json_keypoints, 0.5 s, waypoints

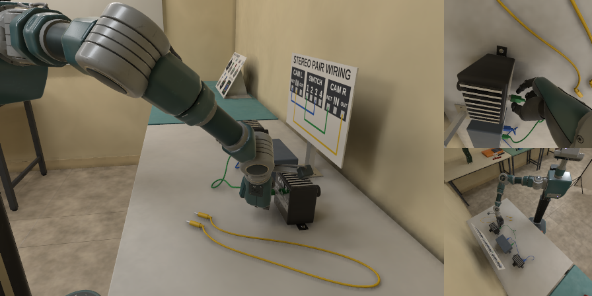R 426 -526 64, 89 36 -28, -29 -2 -96, 3, tips 20 47 122, 21 88 125, 5 40 64, -10 37 59, -21 38 54. Base. Camera -207 -890 463, 71 59 -37, 64 -77 0
{"arm": {"points": [319.0, -568.6, 97.0, 429.3, -525.4, 74.6, 422.8, -525.9, 52.9], "thumb": [20.2, 46.6, 122.2], "index": [21.5, 88.3, 125.3], "middle": [5.0, 40.3, 63.8], "ring": [-9.7, 37.5, 58.5], "little": [-21.4, 37.8, 54.2]}, "base": [0.0, 0.0, 0.000]}

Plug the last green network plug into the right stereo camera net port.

{"arm": {"points": [321.0, -554.7, 114.6, 427.1, -516.4, 71.9, 417.9, -520.3, 51.6], "thumb": [19.9, 47.2, 121.8], "index": [21.5, 88.4, 125.2], "ring": [-10.3, 37.1, 59.2], "little": [-20.4, 37.4, 54.9]}, "base": [-0.1, -0.1, 0.000]}
